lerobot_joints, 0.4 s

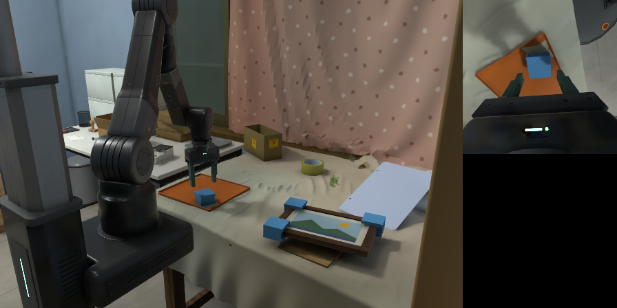R joints -21 39 112 0 30 134, 423 73 85, 0 0 -100, -92 39 0, 70. Torso joints 448. Base. Camera -461 -758 572, 74 59 -31, 62 -79 -2
{"j1.pos": -21.5, "j2.pos": 38.5, "j3.pos": 111.8, "j4.pos": 0.0, "j5.pos": 29.6, "j6.pos": 134.4, "grip.pos": 63, "t1.pos": 448.3, "forward.pos": 0.0, "left.pos": 0.0, "turn_left.pos": 0.0}

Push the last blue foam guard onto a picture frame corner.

{"j1.pos": -21.2, "j2.pos": 39.6, "j3.pos": 112.0, "j4.pos": 0.0, "j5.pos": 28.3, "j6.pos": 134.2, "grip.pos": 63, "t1.pos": 448.3, "forward.pos": -0.2, "left.pos": 0.1, "turn_left.pos": 0.0}
